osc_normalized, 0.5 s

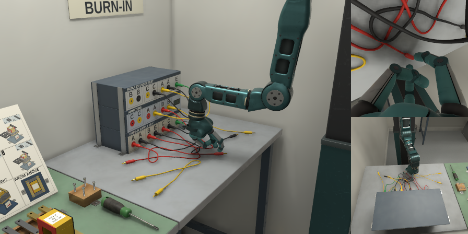R 327 3 880, -31 -45 -84, -48 -69 54, 30, tips 0 29 106, 18 10 152, -17 10 152. Base. Camera -256 1079 1441, 55 -77 -34, -82 -58 -1

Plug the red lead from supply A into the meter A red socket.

[0.004, 0.003, -0.102, 0.000, 0.001, 0.012, 0.60, 0.000, 0.000, 0.000, 0.000, 0.000, 0.000, 0.000, 0.000, 0.000, 0.000, 0.000, 0.000]
